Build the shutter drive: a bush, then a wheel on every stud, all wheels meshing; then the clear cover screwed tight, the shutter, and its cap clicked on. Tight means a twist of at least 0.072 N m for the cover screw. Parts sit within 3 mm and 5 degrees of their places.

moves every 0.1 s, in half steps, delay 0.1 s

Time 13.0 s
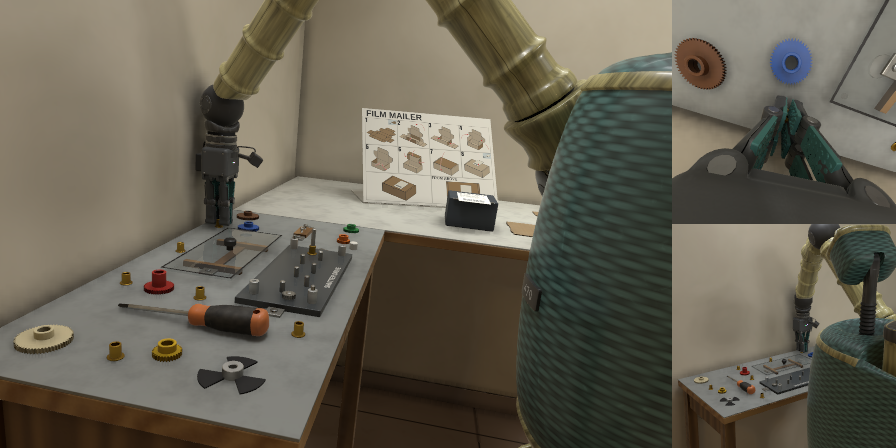C514 R443569506500600500487500401005e513430450

hold
hold
hold
R500482500
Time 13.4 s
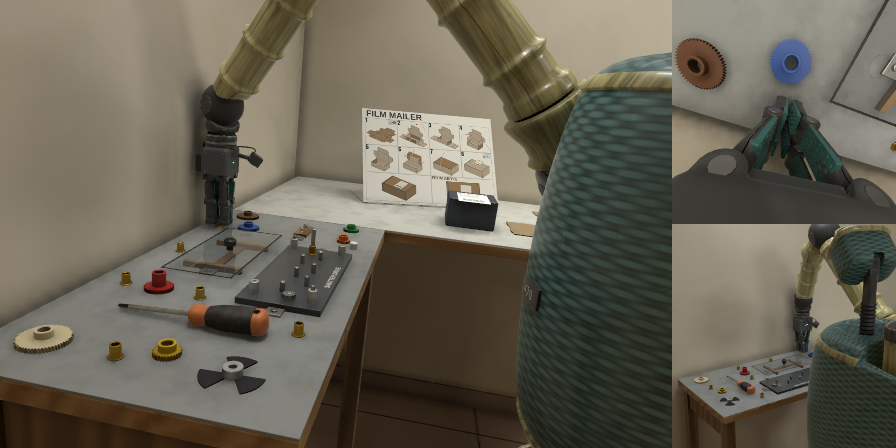C514 R443569506500600500487500401005e513430450

R500460498
R505436495500504500500
R512424490500510500500
R530436474500518500500
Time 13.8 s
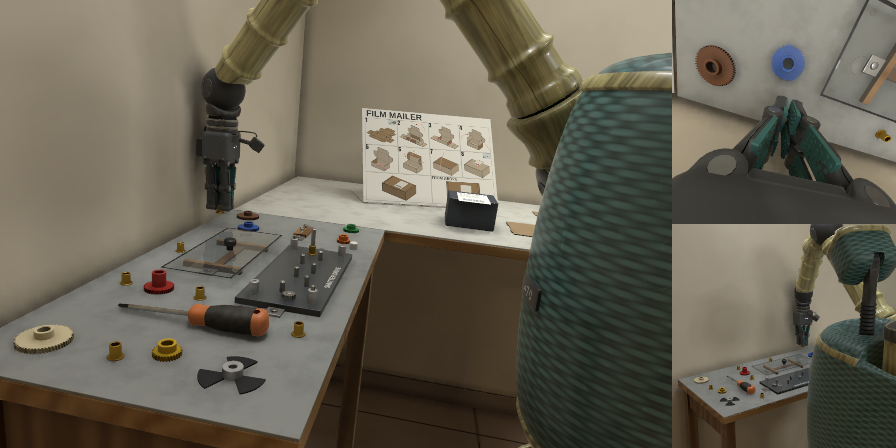C514 R443559505500600500485500401005e517427448

R547456456500526500500e538470431
R560478446500532500500
R565492443500534498500
R567500443500536498500
